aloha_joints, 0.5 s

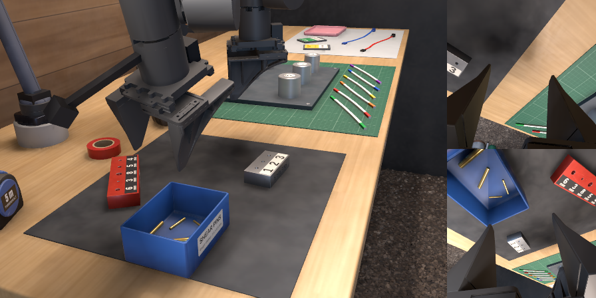R joints 20 31 65 81 72 -61, 424 -147 967, -7 31 -95, -99 13 11, 75. L joints 20 19 85 75 91 50, 365 157 960, 3 0 -100, -51 86 -1, 75. Camera 751 -533 1190, -47 78 -41, 87 50 -3
[0.342, 0.325, 1.486, 1.306, 1.581, 0.879, 1.00, 0.357, 0.536, 1.143, 1.416, 1.254, -1.061, 1.00]

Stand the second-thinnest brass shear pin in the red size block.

[0.342, 0.325, 1.486, 1.306, 1.581, 0.875, 1.00, 0.361, 0.567, 1.097, 1.445, 1.237, -1.111, 0.94]
